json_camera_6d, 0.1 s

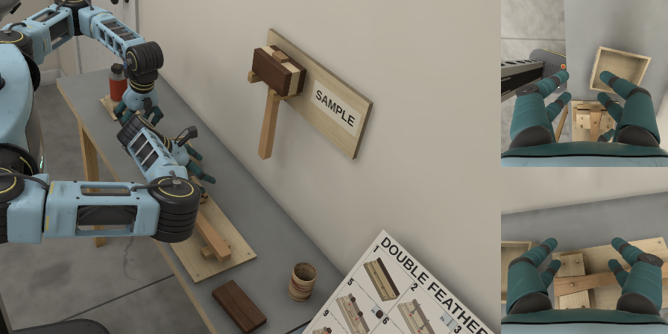R -130 15 1283, 55 40 73, 41 63 -66, 75, tips 19 -46 131, 19 46 131, -19 46 131, -19 -46 131. L -297 -113 1334, -24 63 74, 82 -27 50, 42, tips 19 29 131, 19 -29 131, -19 -29 131, -19 29 131. Base. Camera 954, 11 -77 -63
{"right": {"position": [-0.130, 0.015, 1.283], "rotation": [0.723, -0.667, -0.181, 0.415, 0.628, -0.659], "gripper": 0.075, "thumb": [0.019, -0.046, 0.131], "index": [0.019, 0.046, 0.131], "middle": [-0.019, 0.046, 0.131], "ring": [-0.019, -0.046, 0.131]}, "left": {"position": [-0.297, -0.113, 1.334], "rotation": [-0.517, -0.724, 0.457, 0.822, -0.272, 0.501], "gripper": 0.042, "thumb": [0.019, 0.029, 0.131], "index": [0.019, -0.029, 0.131], "middle": [-0.019, -0.029, 0.131], "ring": [-0.019, 0.029, 0.131]}, "base": [0.000, 0.000, 0.000]}

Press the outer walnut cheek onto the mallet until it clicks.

{"right": {"position": [-0.114, 0.045, 1.247], "rotation": [0.772, -0.573, -0.276, 0.219, 0.647, -0.731], "gripper": 0.075, "thumb": [0.019, -0.046, 0.131], "index": [0.019, 0.046, 0.131], "middle": [-0.019, 0.046, 0.131], "ring": [-0.019, -0.046, 0.131]}, "left": {"position": [-0.297, -0.113, 1.334], "rotation": [-0.517, -0.725, 0.456, 0.822, -0.272, 0.500], "gripper": 0.042, "thumb": [0.019, 0.029, 0.131], "index": [0.019, -0.029, 0.131], "middle": [-0.019, -0.029, 0.131], "ring": [-0.019, 0.029, 0.131]}, "base": [0.000, 0.000, 0.000]}
